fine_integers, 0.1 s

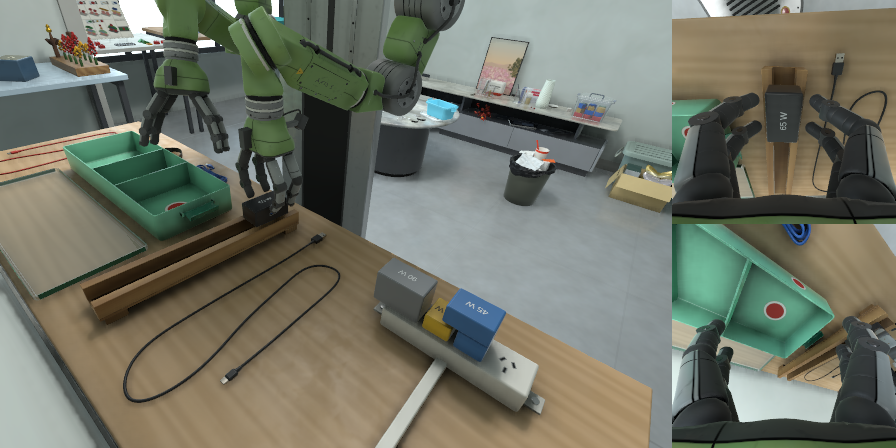R 294 -182 133, 28 5 -96, -19 98 0, 126, tips 18 -74 147, 18 74 147, -18 74 147, -18 -74 147. L 341 19 82, 1 1 -100, 46 89 1, 55, tips 19 36 146, 18 -36 147, -18 -35 147, -18 36 147. Base. Camera 855 276 416, -80 -20 -57, -28 96 6
29439,-18239,13338,-2747,28352,394,12610,1842,-7384,14667,1842,7366,14673,-1842,7366,14673,-1842,-7365,14673,34111,1927,8189,7343,30504,105,5533,1878,3571,14644,1842,-3562,14689,-1842,-3536,14687,-1842,3557,14668,0,0,0

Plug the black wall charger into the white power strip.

29438,-18236,13334,-2747,28346,392,12610,1842,-7381,14669,1842,7362,14675,-1842,7362,14674,-1842,-7362,14674,34153,1893,6859,7342,30499,86,5519,1876,3567,14648,1842,-3552,14695,-1842,-3525,14693,-1842,3590,14672,7,0,0
